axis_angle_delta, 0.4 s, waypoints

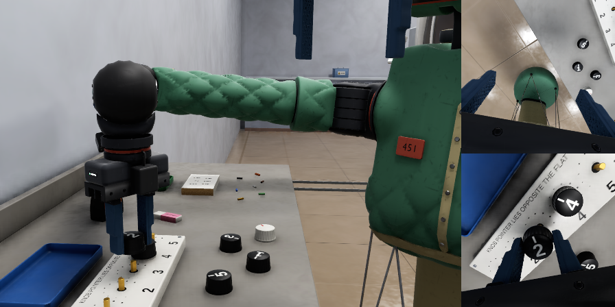R 771 -128 72, 0 0 -100, -99 -16 0, 38. L 631 121 337, 0 0 -100, 0 -100 0, 110. Camera 1068 437 315, -64 -75 -18, -76 65 1

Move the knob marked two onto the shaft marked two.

right position: 1.2 1.4 0.3; rotation: -0.01 -0.01 1.00 30.3; gripper: 0.0
left position: -0.1 0.0 0.1; rotation: -0.15 -0.98 -0.11 0.1
